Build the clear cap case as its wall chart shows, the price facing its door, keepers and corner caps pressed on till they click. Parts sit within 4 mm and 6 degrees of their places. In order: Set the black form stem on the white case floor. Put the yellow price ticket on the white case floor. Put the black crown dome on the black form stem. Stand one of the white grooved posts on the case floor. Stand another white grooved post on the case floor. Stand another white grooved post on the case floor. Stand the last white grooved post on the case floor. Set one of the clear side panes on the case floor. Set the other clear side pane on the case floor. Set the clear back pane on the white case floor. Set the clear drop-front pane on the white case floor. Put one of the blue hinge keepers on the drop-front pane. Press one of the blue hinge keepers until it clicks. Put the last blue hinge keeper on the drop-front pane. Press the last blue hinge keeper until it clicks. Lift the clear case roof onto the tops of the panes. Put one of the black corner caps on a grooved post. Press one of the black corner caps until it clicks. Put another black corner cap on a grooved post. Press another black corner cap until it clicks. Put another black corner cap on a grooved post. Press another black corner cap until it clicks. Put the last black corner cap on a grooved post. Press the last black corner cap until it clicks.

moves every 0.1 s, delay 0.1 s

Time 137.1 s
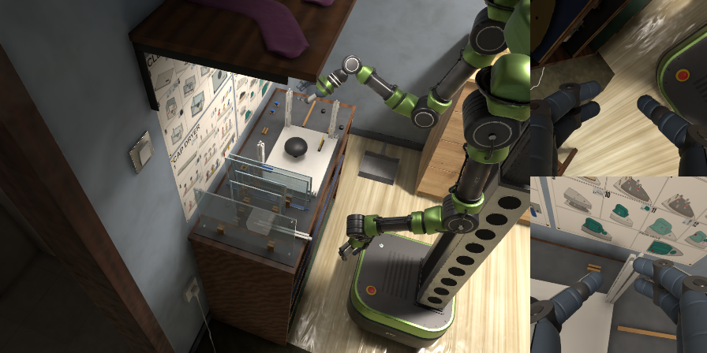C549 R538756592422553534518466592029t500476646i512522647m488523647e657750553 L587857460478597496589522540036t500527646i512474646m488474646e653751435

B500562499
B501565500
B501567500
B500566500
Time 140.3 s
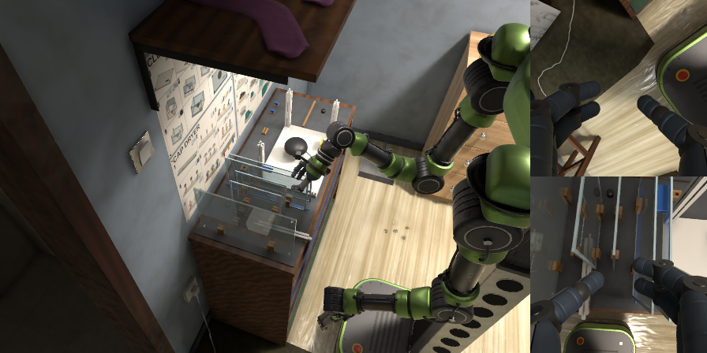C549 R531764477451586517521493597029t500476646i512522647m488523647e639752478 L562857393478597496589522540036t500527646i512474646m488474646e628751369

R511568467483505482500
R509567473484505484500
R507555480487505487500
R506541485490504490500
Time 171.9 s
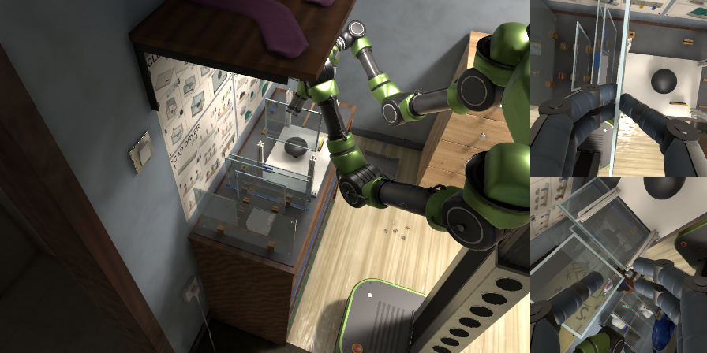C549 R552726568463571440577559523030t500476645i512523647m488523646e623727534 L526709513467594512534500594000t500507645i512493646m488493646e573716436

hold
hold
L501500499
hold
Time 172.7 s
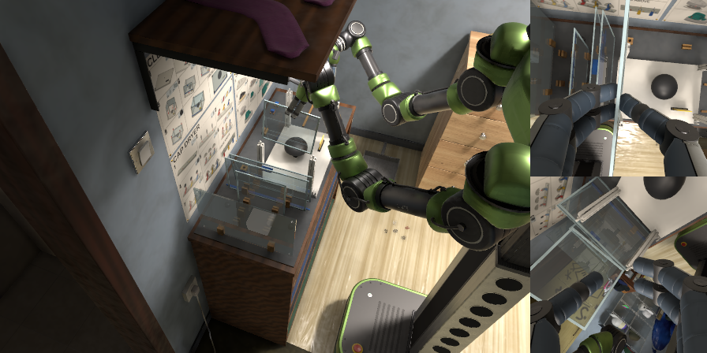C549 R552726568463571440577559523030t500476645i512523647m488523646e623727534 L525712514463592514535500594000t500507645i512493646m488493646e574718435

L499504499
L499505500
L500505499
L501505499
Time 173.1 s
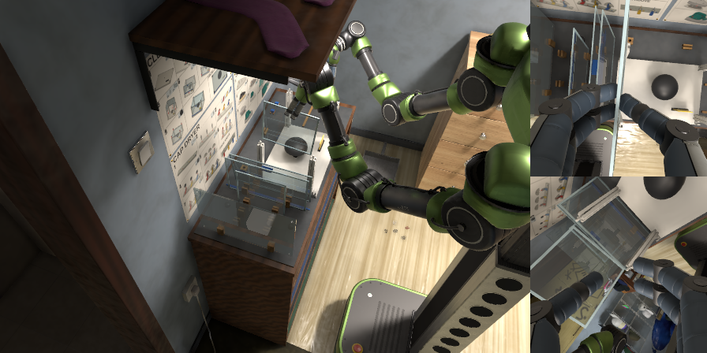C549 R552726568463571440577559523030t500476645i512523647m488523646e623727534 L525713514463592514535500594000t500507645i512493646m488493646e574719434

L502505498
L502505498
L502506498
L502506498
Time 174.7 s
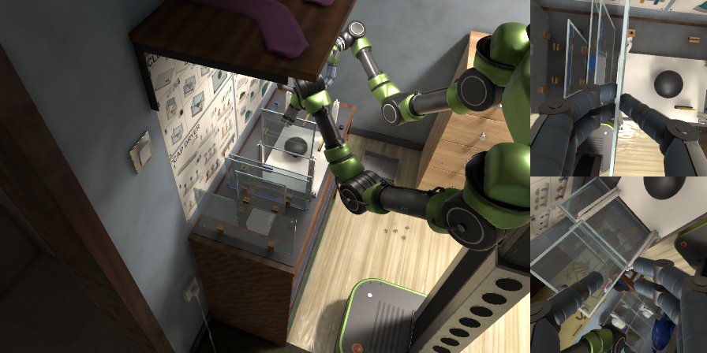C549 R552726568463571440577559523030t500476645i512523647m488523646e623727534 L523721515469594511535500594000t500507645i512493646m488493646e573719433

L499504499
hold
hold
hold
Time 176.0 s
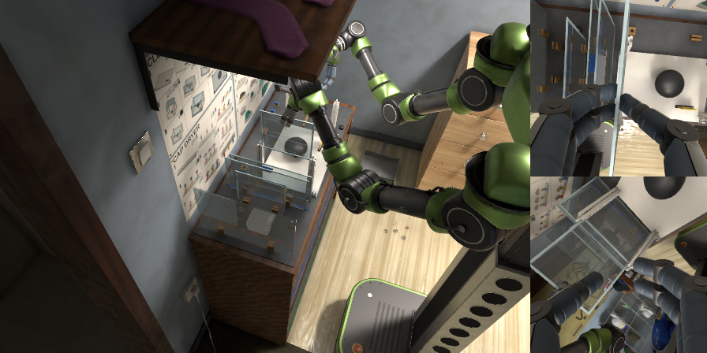C549 R552726568463571440577559523030t500476645i512523647m488523646e623727534 L522723515471595511535500594000t500507645i512493646m488493646e572718434

L504525508494500502500
L503532505
L502540501498500501500
L501546498
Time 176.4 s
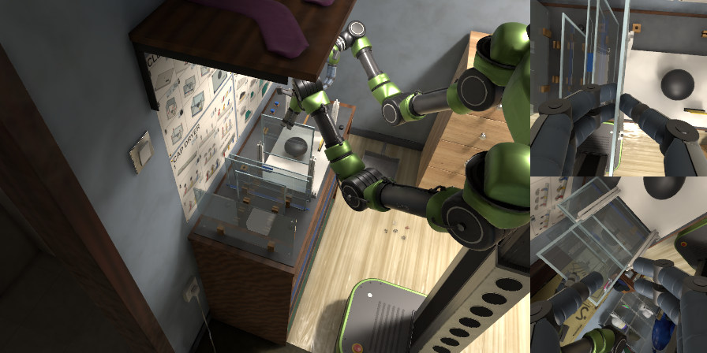C549 R552726568463571440577559523030t500476645i512523647m488523646e623727534 L523731518469595504535508593000t500507645i512493646m488493646e575718435

L501549498
L501550498
L501550499
L501548499
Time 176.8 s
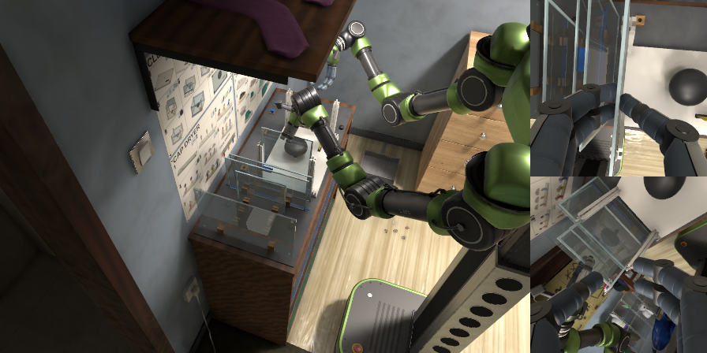C549 R552726568463571440577559523030t500476645i512523647m488523646e623727533 L523749518468595503535509593000t500507645i512493646m488493646e578725430

L501546498
L501537498
L501527498
L501516498
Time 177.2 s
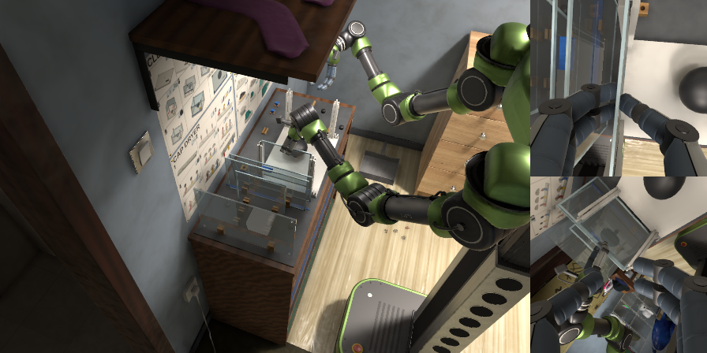C549 R552726568463571440577559523030t500476645i512523647m488523646e623727534 L523763518468595503535509593000t500507645i512493646m488493646e579727428

L501511498
hold
hold
hold
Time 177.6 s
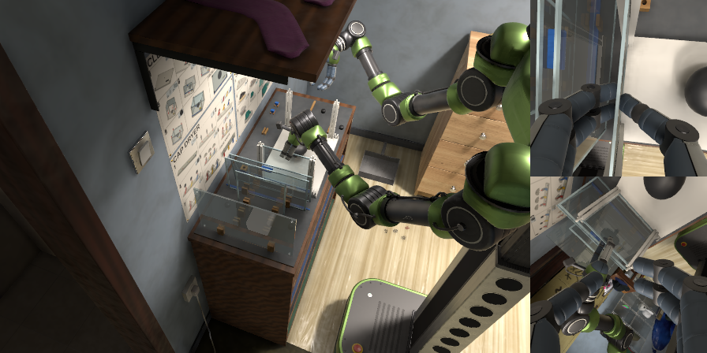C549 R552726568463571440577559523030t500476645i512523647m488523646e623727534 L523768518468595503535509593000t500507645i512493646m488493646e580728427

L501500499t500485493i500515493m500517492
Lt500495498i500505498m500506498
Lt500501500i500499500m500499500
Lt500502500i500498500m500498500
Lt500503500i500497500m500497500
Lt500504500i500496500m500496500
Lt500507500i500493500m500493500
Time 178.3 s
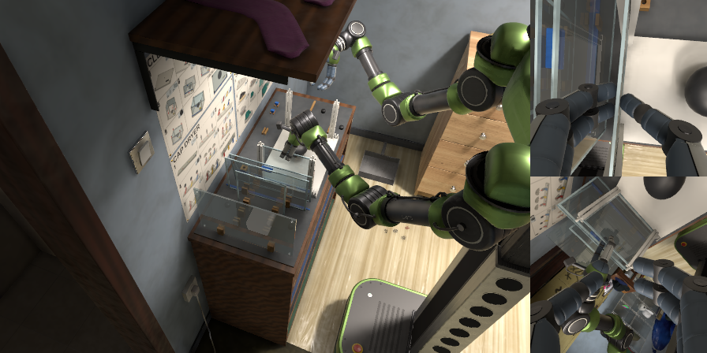C549 R552726568463571440577559523030t500476645i512523647m488523646e623727534 L523769518468595503535509593003t500510645i512490646m488491647e580728427

Li500496500
Li500497500m500496500
hold
L501497498
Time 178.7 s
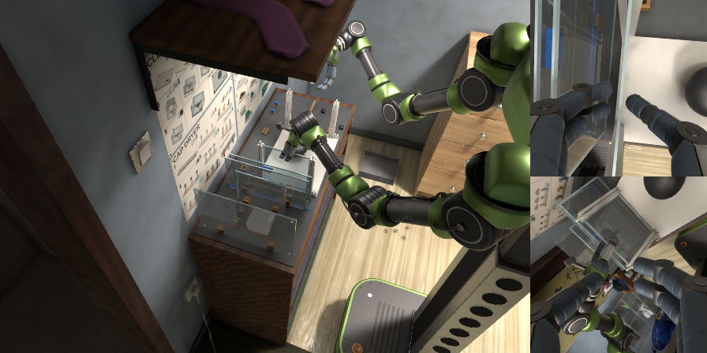C549 R552726568463571440577559523030t500476645i512523647m488523646e623727534 L523769518468595503535508593014t500516645i512485646m488485647e580728427

L504489498
L507479498
L510471497
L511469497
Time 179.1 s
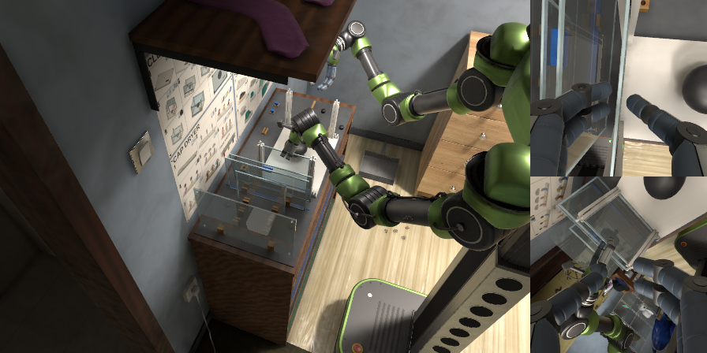C549 R552726568463571440577559523030t500476645i512523647m488523646e623727534 L524765518468595503535508593015t500517645i512485646m488484647e580728427

L508478497
L505488498
hold
hold
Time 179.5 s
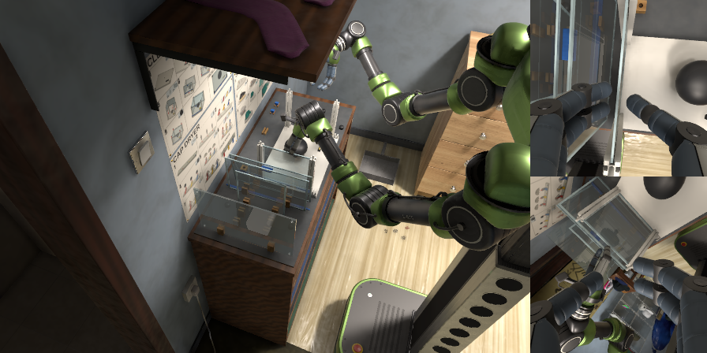C549 R552726568463571440577559523030t500476645i512523647m488523646e623727534 L527758518468595504535508593015t500517645i512485646m488484647e581728428

hold
hold
L495494492502500501500
L489489484503500502500
L480488472505500503500
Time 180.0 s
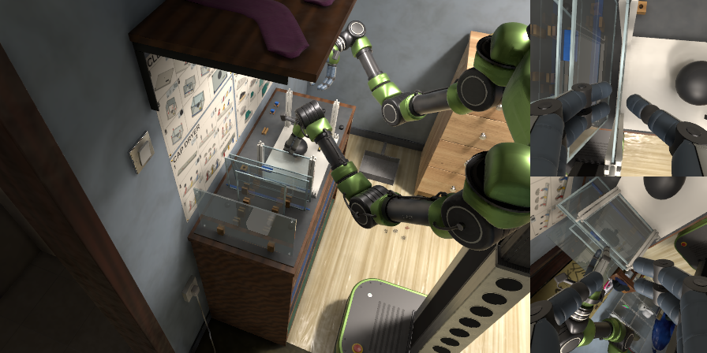C549 R552726568463571440577559523030t500476645i512523647m488523646e623727534 L526757517468595504535508593015t500517645i512485646m488484647e581728428

L474491461505501504500
L468498452506501505500
L466504447506501506500
L467510448506500506500
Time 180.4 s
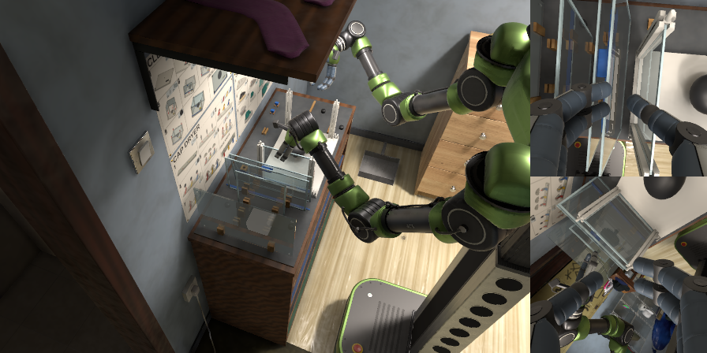C549 R552726568463571440577559523030t500476645i512523647m488523646e623727534 L517755505463592510536504593015t500517645i512485646m488484647e580734419

L471512452505500506500
L477512462504500505500
L483511472503500504500
L490507484
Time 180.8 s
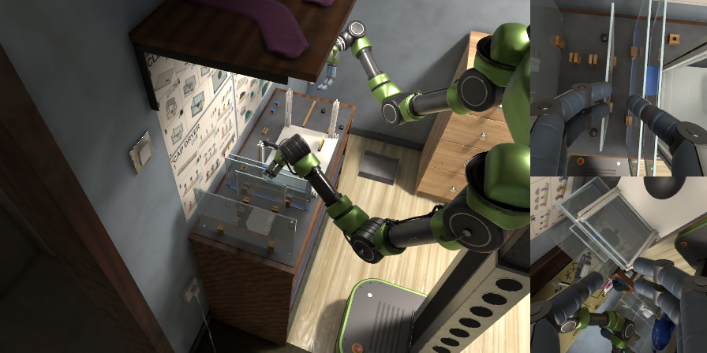C549 R552726568463571440577559523030t500476645i512523647m488523646e623727534 L507759490458589516536500593015t500517645i512485646m488484647e581740407

hold
hold
hold
L496509501
L492518502
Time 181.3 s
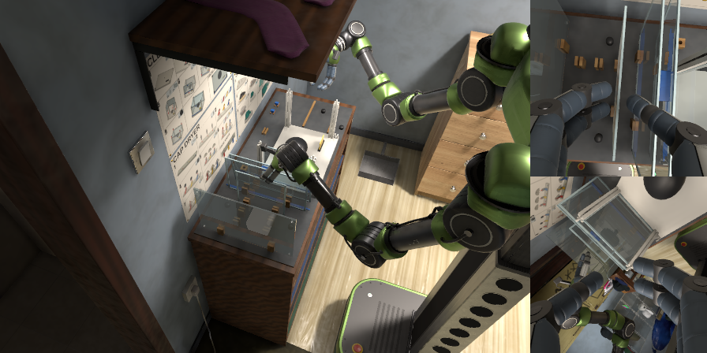C549 R552726568463571440577559523030t500476645i512523647m488523646e623727534 L505760487456588517536500593015t500517645i512485646m488484647e581741404

L489524504
L489524504
L490521503
L491519502
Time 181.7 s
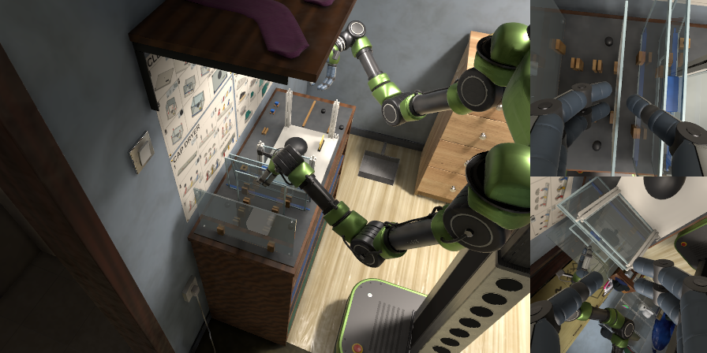C549 R552726568463571440577559523030t500476645i512523647m488523646e623727534 L502767489456588517536500593015t500517645i512485646m488484647e580741405

L494512501
L497506500
hold
hold
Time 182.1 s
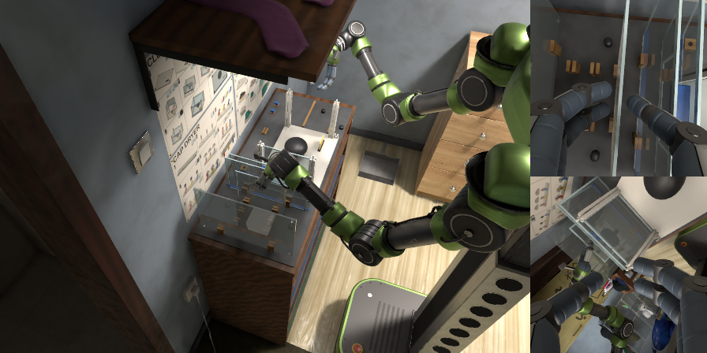C549 R552726568463571440577559523030t500476645i512523647m488523646e623727534 L499772490456588517536500593015t500517645i512485646m488484647e579740405

hold
Lt500496500i500504500m500506499
hold
Lt500496500i500504500m500505500
Lt500496500i500504500m500504500
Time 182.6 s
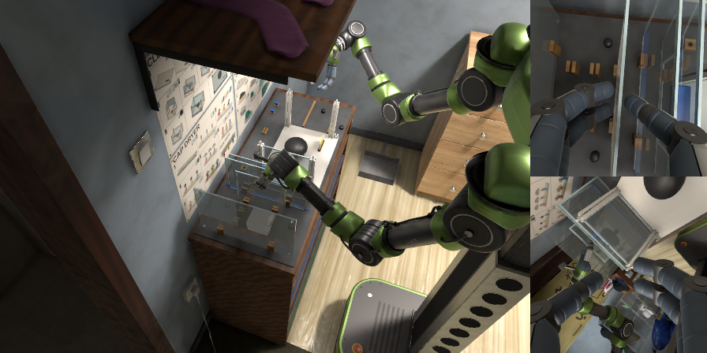C549 R552726568463571440577559523030t500476645i512523647m488523646e623727534 L499772490456588517536500593008t500513645i512488646m488489646e579740405

Lt500496500i500504500m500504500
Lt500496500i500504500m500505500
Lt500495500i500504500m500505500
Lt500501500i500504500m500499500
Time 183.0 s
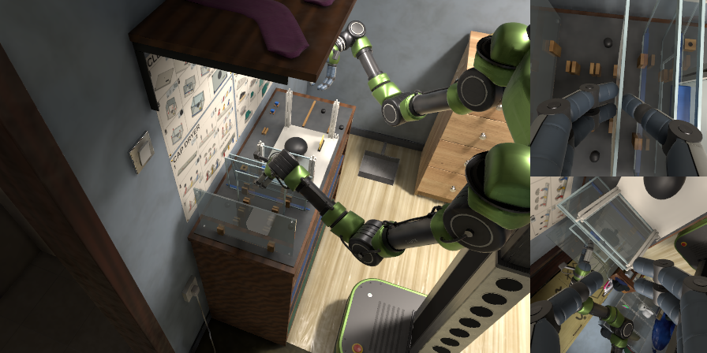C549 R552726568463571440577559523030t500476645i512523647m488523646e623727534 L499772490456588517536500593001t500510646i512491646m488492647e579740405

Lt500495498i500503499m500504498
Lt500486492i500509495m500511494
Lt500477487i500515492m500518491
Lt500476486i500517490m500519490
Lt500478487i500517491
hold
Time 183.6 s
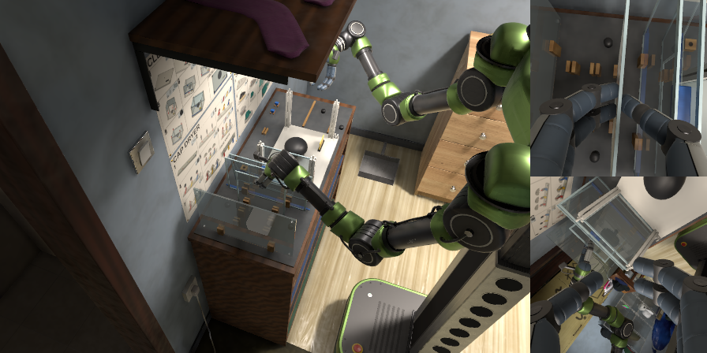C549 R552726568463571440577559523030t500476645i512523647m488523646e623727534 L499773490456588517536500593000t500508644i512493646m488494646e579740405

hold
R501499490501498507500 L501487498
R500500481502495515500 L501474498
R500501471503493524500 L501457499
R500502464503491530500 L501445499
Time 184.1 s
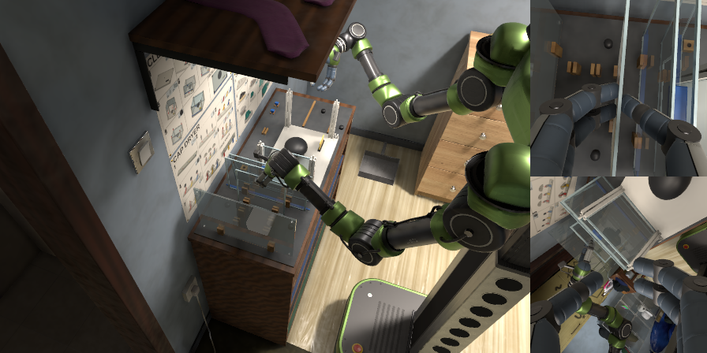C549 R551726566460569440573564525030t500476645i512523647m488523646e624729532 L499770490456588517536500593000t500507644i512493646m488493646e579740406

R500502460503491533500 L501437499
R500502459503491533500 L501434498
R500502464503492529500 L501434498
R500501471502493523500 L501434499
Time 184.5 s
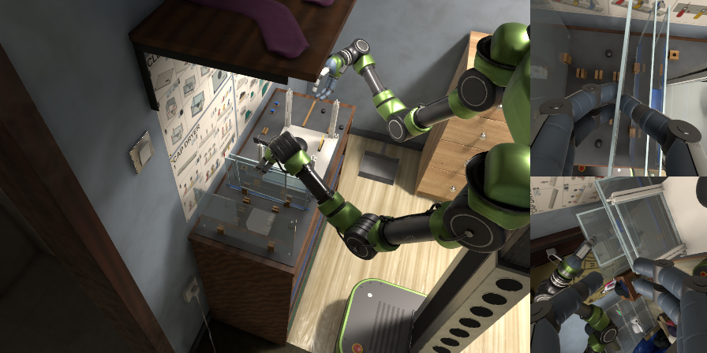C549 R551726552442552437539585535030t500476645i512523647m488523646e630739519 L499748490456588517536500593000t500507644i512493646m488493646e574735411

R501500482501496515500 L505434499500499500500
L512435499500497500500
R501499496 L529438499500494500500
L545440499501492500500
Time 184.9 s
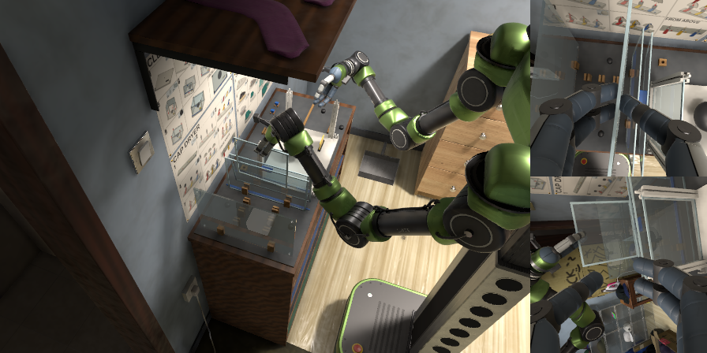C549 R551727547437543435522590538030t500476645i512523647m488523646e631741516 L501729490456588517535500594000t500507644i512493646m488493646e570731415

L556444499502490500500
L557448499502490500500
L549458499502491500500
L536468498501493500500t500479488m500519490
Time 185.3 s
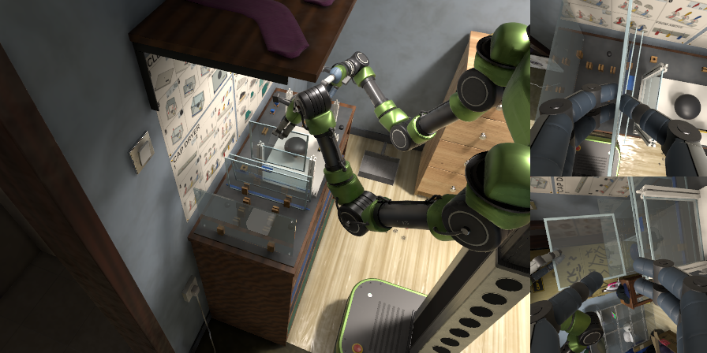C549 R551727546437542435522590537030t500476645i512523647m488523646e631741516 L517710490454588513525498597000t500507644i512493646m488493646e573728423

L522481498
L510491498500498499500
hold
hold
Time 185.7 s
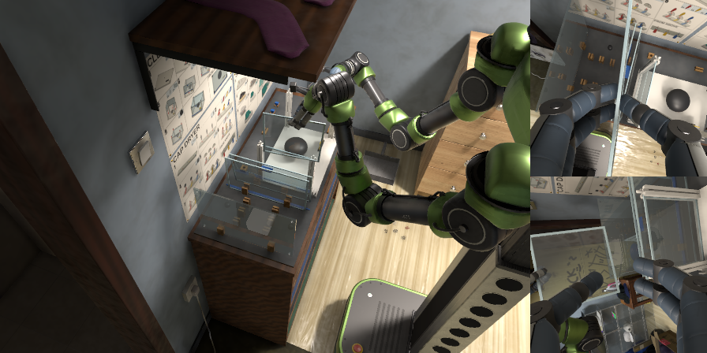C549 R551727546437542435522590537030t500476645i512523647m488523646e631741516 L526702490453588511519497598000t500507644i512493646m488493646e575725428

hold
hold
hold
R501499498
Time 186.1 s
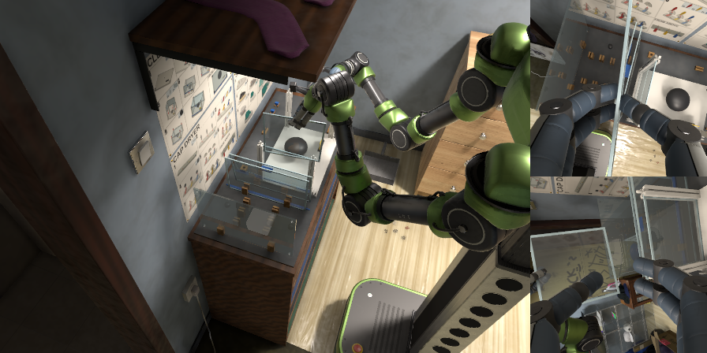C549 R551727546437542435522590537030t500476645i512523647m488523646e631741516 L526701490454588511519497598000t500507644i512493646m488493646e575725428

R501499497
hold
hold
hold
hold
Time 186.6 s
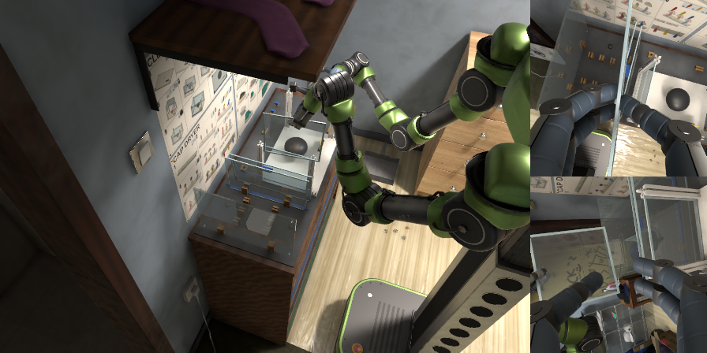C549 R551727546437542435522590537030t500476645i512523647m488523646e631741516 L526702490454588511519497598000t500507644i512493646m488493646e575725428

Lt500480489i500518491 B501498500
B502493500
B505486500
B508478500
B510470500
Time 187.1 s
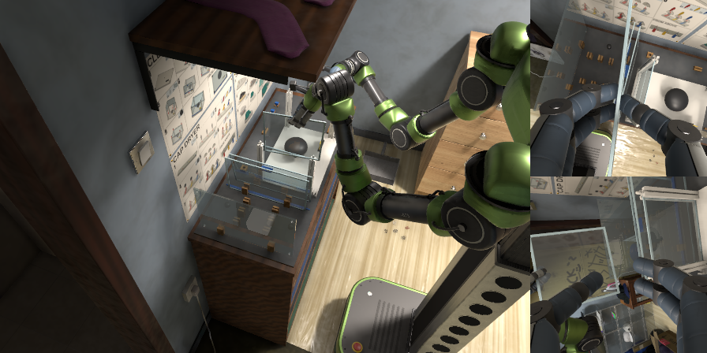C549 R551726548437543435522590538030t500476645i512523647m488523646e631741519 L526701492454588512519497598000t500507644i512493646m488493646e575725431

B512463500
R502500502 B514458500
B516452501
B518448501
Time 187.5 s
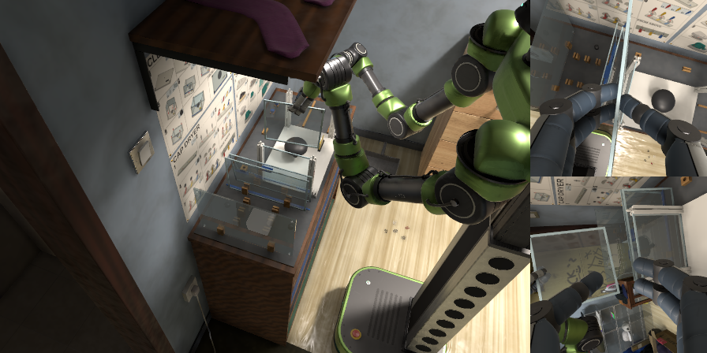C549 R551727565437542435522590537030t500476645i512523647m488523646e632741535 L527702509454588511519497598000t500507644i512493646m488493646e576725447

B520444500
B520441500
B521439501
B521438501
